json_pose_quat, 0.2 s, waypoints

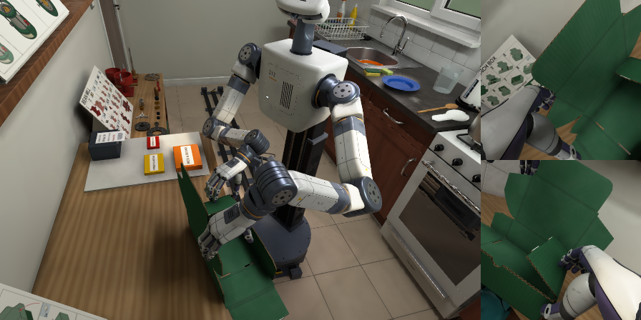R 478 115 941, 39 15 -91, 92 -6 38, 73, tips 20 2 124, 21 89 126, 4 91 125, -13 91 122, -28 93 108. L 627 327 1059, -7 5 -100, -86 51 9, 91, tips 15 6 125, 21 -100 125, 4 -100 125, -12 -101 122, -28 -99 105. Base. Camera 886 635 1654, -52 -57 -64, -77 64 5
{"right": {"position": [0.478, 0.115, 0.941], "rotation": [0.083, 0.702, 0.680, 0.194], "gripper": 0.073, "thumb": [0.020, 0.002, 0.124], "index": [0.021, 0.089, 0.126], "middle": [0.004, 0.091, 0.125], "ring": [-0.013, 0.091, 0.122], "little": [-0.028, 0.093, 0.108]}, "left": {"position": [0.627, 0.327, 1.059], "rotation": [0.020, 0.495, -0.868, -0.040], "gripper": 0.091, "thumb": [0.015, 0.006, 0.125], "index": [0.021, -0.100, 0.125], "middle": [0.004, -0.100, 0.125], "ring": [-0.012, -0.101, 0.122], "little": [-0.028, -0.099, 0.105]}, "base": [0.000, 0.000, 0.000]}

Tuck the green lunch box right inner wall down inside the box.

{"right": {"position": [0.483, 0.117, 0.937], "rotation": [0.095, 0.712, 0.681, 0.143], "gripper": 0.072, "thumb": [0.018, 0.005, 0.124], "index": [0.022, 0.093, 0.124], "middle": [0.004, 0.092, 0.125], "ring": [-0.013, 0.092, 0.122]}, "left": {"position": [0.628, 0.336, 1.059], "little": [-0.028, -0.100, 0.105]}}
